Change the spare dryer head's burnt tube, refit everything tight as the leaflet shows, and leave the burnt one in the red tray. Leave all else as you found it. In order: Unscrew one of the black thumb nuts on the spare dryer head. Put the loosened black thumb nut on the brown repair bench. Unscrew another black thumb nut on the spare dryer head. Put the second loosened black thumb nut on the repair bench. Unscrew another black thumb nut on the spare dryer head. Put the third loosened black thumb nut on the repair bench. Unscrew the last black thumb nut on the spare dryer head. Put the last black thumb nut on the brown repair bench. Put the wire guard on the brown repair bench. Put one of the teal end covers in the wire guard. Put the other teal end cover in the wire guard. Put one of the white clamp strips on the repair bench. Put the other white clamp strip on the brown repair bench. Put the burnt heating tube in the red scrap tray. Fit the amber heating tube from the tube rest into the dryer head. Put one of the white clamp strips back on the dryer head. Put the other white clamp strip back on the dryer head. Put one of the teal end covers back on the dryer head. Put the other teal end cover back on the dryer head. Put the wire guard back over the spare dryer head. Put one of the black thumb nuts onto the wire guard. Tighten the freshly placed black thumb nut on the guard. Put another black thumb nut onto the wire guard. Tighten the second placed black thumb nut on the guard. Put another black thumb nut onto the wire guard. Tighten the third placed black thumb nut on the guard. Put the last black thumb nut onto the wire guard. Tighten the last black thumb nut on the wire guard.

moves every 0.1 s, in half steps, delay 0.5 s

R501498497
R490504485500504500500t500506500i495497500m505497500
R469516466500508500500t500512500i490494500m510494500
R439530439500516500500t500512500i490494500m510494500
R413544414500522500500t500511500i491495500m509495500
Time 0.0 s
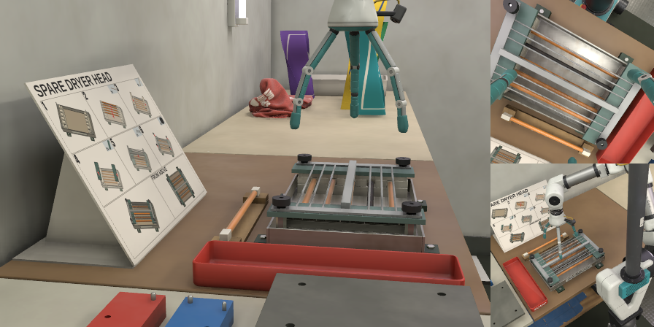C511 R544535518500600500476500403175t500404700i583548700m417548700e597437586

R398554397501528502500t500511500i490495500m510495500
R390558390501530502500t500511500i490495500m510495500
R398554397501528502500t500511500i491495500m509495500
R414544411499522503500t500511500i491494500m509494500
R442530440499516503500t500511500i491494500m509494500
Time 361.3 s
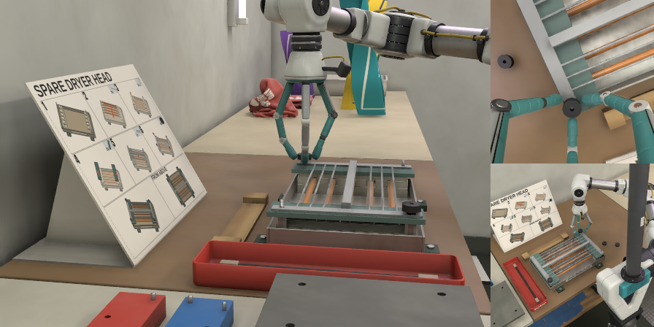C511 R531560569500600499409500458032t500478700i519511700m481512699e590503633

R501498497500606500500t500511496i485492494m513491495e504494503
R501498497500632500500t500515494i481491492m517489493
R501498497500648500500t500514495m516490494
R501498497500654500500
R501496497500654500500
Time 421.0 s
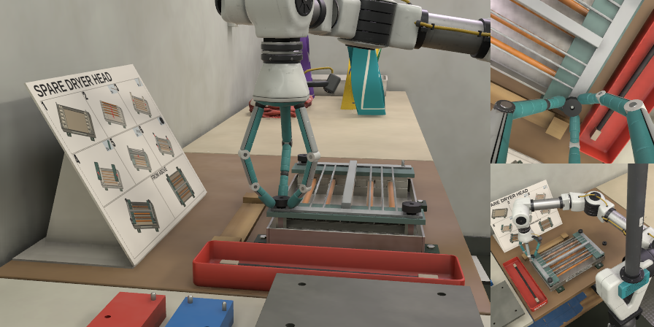C511 R514560489500600500467500405022t500483699i518505699m487510699e559494566

R504498495500490500500t500499500i500499500m500499500
R504498495500468500500i501500500m499500500
R504498495500436500500t500498500i501501500m498500500
R504498495500404500500t500498500i501502500
R503498496500378500500t500498500i502501500m499501500
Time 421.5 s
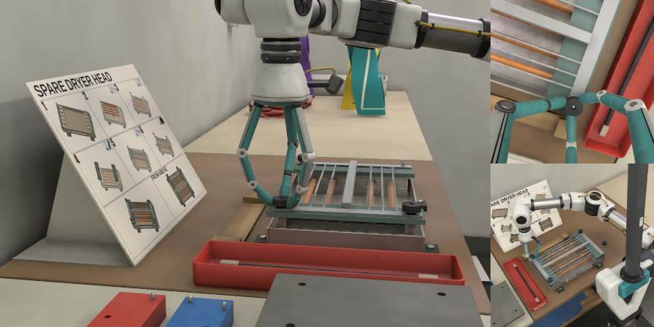C511 R514560490500600500462500407021t500484699i519506700m486506699e559494566

R503500496500364500500t500497500i503502500m498503499
R503500496500358500500
R501498497500382500500
R501498497500426500500t500499500i499502500m499502501
Rt500499500m499502501
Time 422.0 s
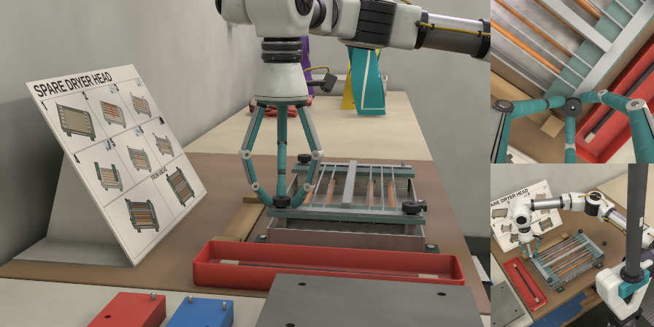C511 R514560489500600500509500400027t500481699i521507700m482506699e559495566

R502498499501488502500t500498500i498502499m499502501
R502498499
Ri499501500
Rt500502500i497500500m502499500
R501498497502502499500t500504500i496499500m504498500
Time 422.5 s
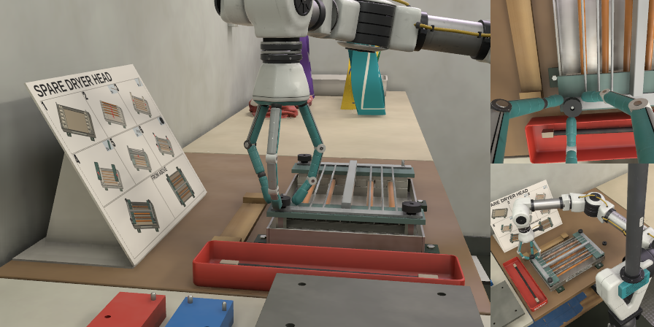C511 R514560489501600499573499431033t500478699i522510700m480510699e559496566

R501498497502506499500i496498500
R503498496500514500500t500504500i496498500m504498500
R504498498500524500500t500504500i496498500m504498500
R502498499500548500500i499500500m500501500
R502498499500574500500t500501500i497498499m503498499
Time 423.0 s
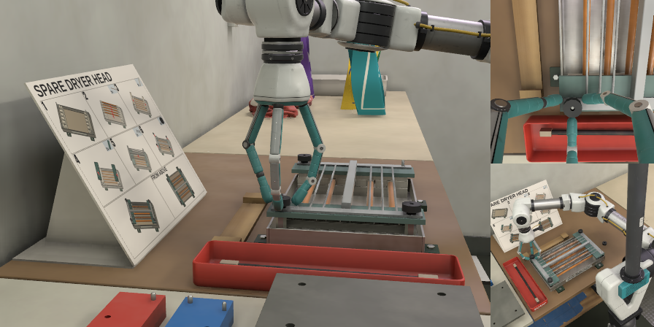C511 R514560489500600500574500432030t500478699i519511699m482510699e559496566

R502498499500604500500t500506498i490495496m510493496
R504498498500626500500t500511496i483491494m516488494
R504498498500638500500t500513495i481492493m516489493
R501498497500634500500t500510497i484497495m512488495
R501498497500598500500t500507498i484503497m508486496
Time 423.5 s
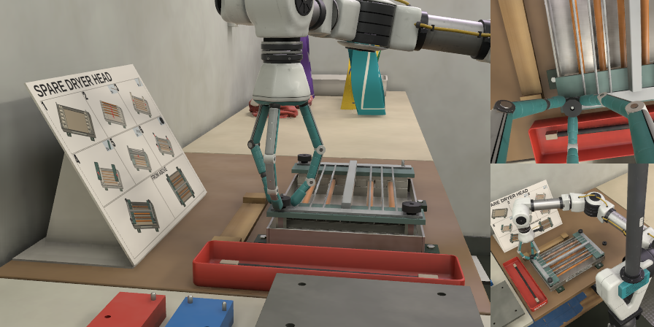C511 R514560489500600500555500416025t500482699i517509700m484510700e559496566

Rt500508498i481506496m507480495
R503498496500522500500t500510497i478509495m506476494
Rt500511496i477509494m506475493
hold
Rm506476494
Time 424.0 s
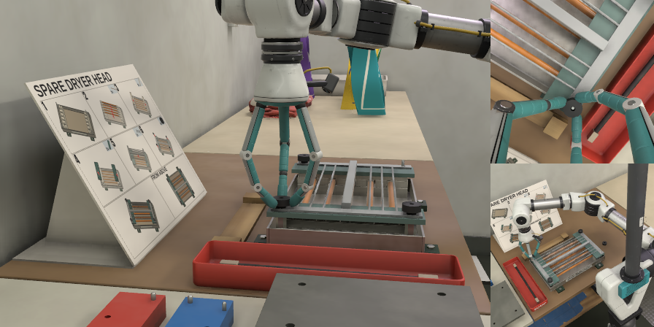C511 R514561489500600500471500404022t500484698i518500698m491515698e559495566

Rt500506499i491501498m505491498
R501496497t500500501i501500500m501500500
Rt500499500i501501500m499500500
Rt500498500i501502500m498500500
R503498496t500498499i501503500m497500500
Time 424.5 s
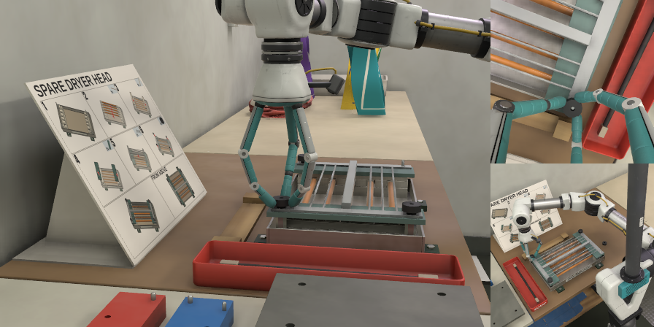C511 R514561489500600500463500407021t500483698i517500698m490514698e559494566

Rt500498500i502503500m497501500
Rt500497500i502503500m497501500
Rt500498500
Rt500499500i501505500m496498500
Rt500499501i499506501m495497501
Ri499506501m495496501
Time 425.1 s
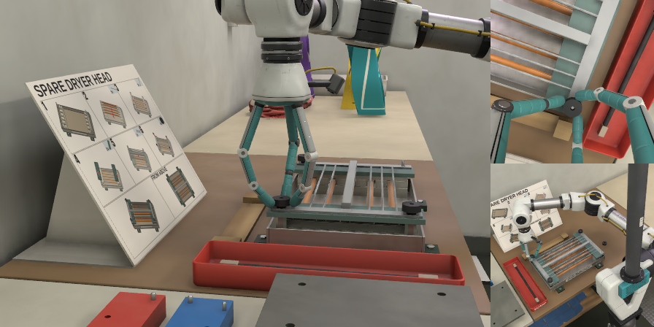C511 R514560489500600500462500408028t500480698i520502699m488516699e559494566

Ri499504501
R502486499500496500500t500499500m498499500
R502464499500486500500i500502500m499499500
R510442515500468500500
R526426543500446500500i500501500
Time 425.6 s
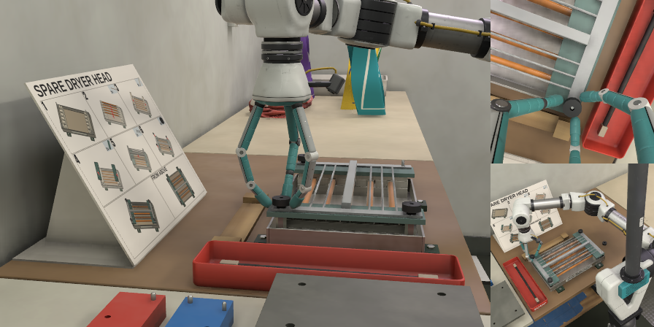C511 R514560489500600500462500408033t500477699i521509699m482513700e559494566

R543432579500426500500
R558452609500412500500
R568478632500406500500
R574496640502402499500
R575506641502402499500
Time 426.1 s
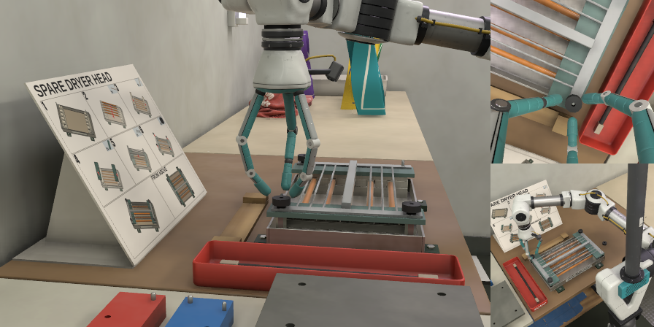C511 R515553492500600500476500403034t500476699i521512700m480512700e560491568

R577510641502402499500
R576512639502402499500
R576512639502402499500
R574512640504402498500e589520625
R574510640504402498500e603510622
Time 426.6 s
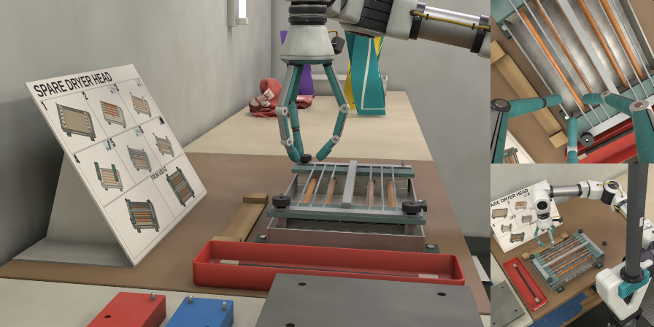C511 R528548518499600499542500409034t500476699i521512700m480512700e567490597

R576510639503402496500e610514614
R575510637501402497500e622524611
R574516635501404497500
R569524631502406499500
R562538617502410499500
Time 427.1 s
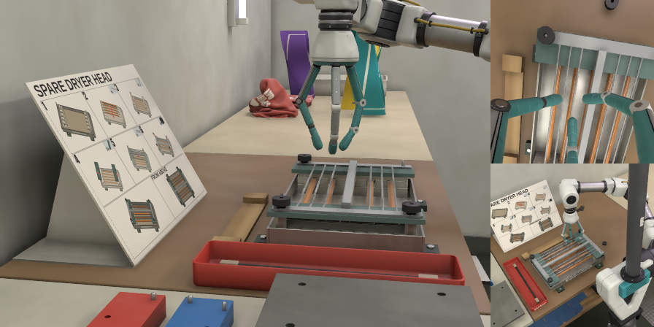C511 R543551548499600500591501458034t500476699i521512700m480512700e584495625

R553556599502416499500
R541568571502428499500
R527574544502440499500
R515562521502458499500
R505538506500476500500
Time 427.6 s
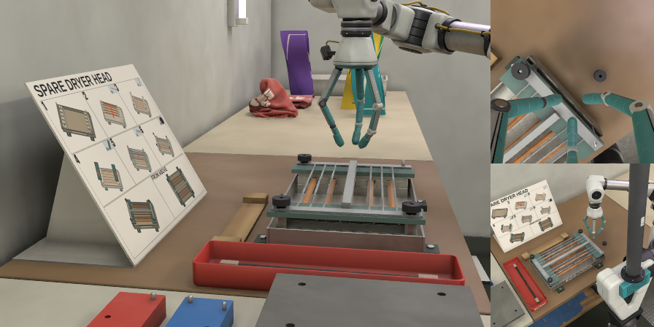C511 R557555577500600500597501525034t500476699i521512700m480512700e609502646

hold
hold
hold
hold
R502514499
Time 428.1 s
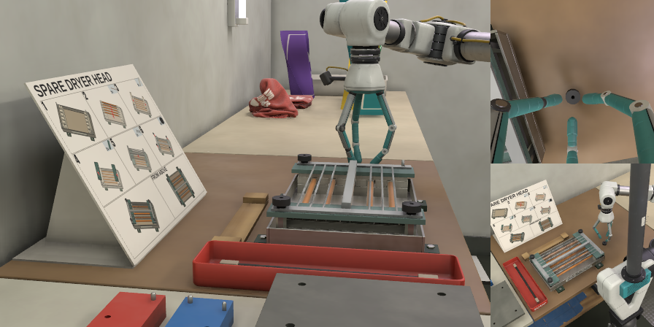C511 R563568587500600500580500561034t500476699i521512700m480512700e621509652

R502530499
R504540498
R503538496
R503534496
R501530497e508506503
R501520497
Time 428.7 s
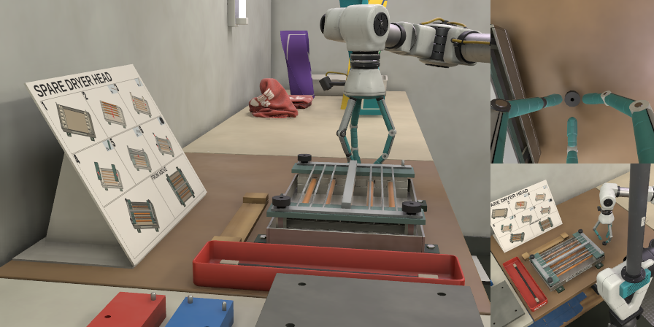C511 R563571587500600500579500562034t500476699i521512700m480512700e622510652

hold
hold
hold
Rt500503500i497499500m503498500
Rt500505500i495497500m505497500
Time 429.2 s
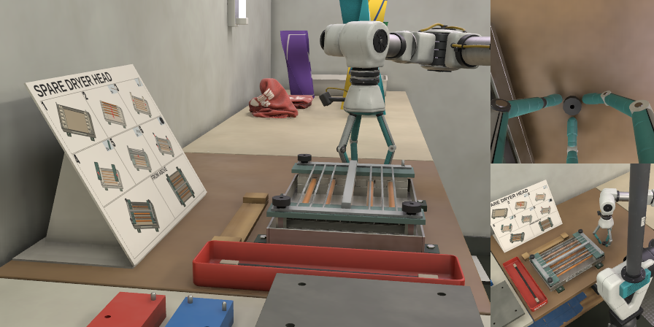C511 R563579587500600500579500562034t500476699i521512700m480512700e622512652

hold
Rt500505500i496497500m505497500
Rt500505500i499499500m505497500
Rt500503499i495497498m505497498
Rt500508497i488493495m511494495
Rt500512495i482490493m517490492
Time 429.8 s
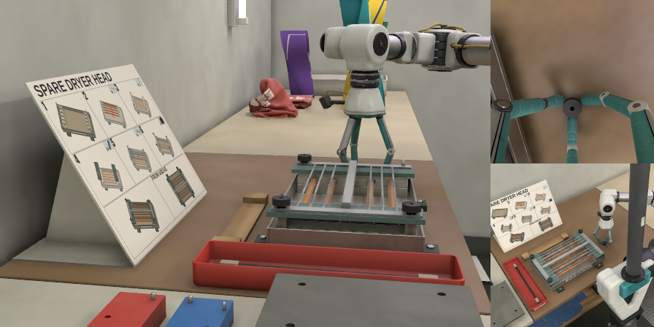C511 R563579587500600500579500562026t500480699i517510700m484509700e622512652

Rt500513495i482490493m517490493
hold
Rm517489493
hold
R501494497502496499500
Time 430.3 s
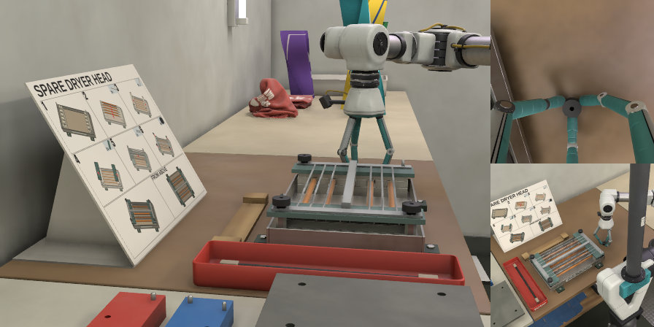C511 R563579587500600500579500562022t500482699i516509699m486509699e622512652

R501480497502478499500
R501462497501454502500
R501448497501420502500
R503440496500390500500
R504436491500372500500
R506436486500364500500e497478499
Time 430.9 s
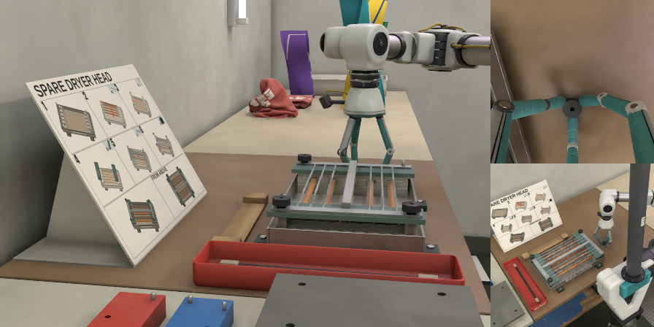C511 R563578587500600500577500564022t500483698i515509699m486509699e622512652

R510440477500360500500
R515444468502360499500
R517450460500360500500i482491493
R521458453500360500500
R523466448500360500500e474492489
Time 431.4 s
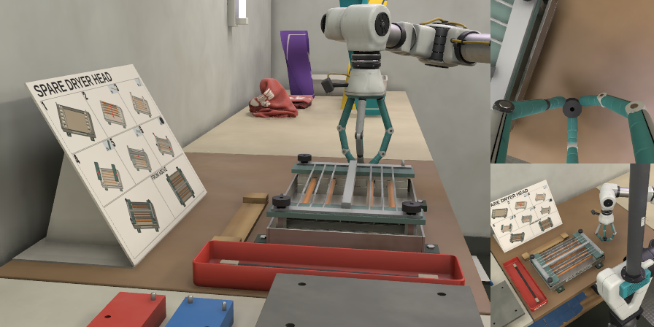C511 R563567586499600500513500599022t500483698i515509699m486509699e621508652

R525474444502360499500e469492487
R526480442502360499500e465496484
R526484442499360498500e464502482
R526486442499360498500e464504482
R527486439499362498500
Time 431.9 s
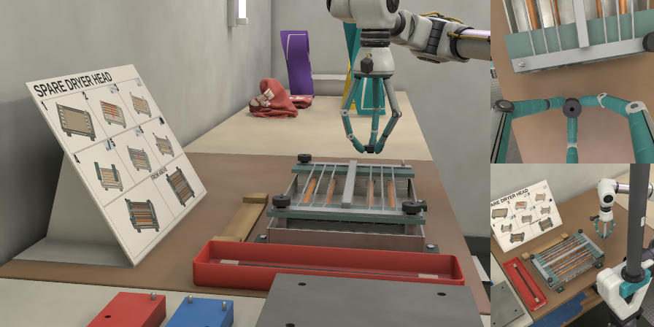C511 R567557578499600500423500564021t500483698i515509699m486508699e615505649

R526486442500372500500
R524488445500390500500
R518492461500426500500
R511494478500460500500
R504496491
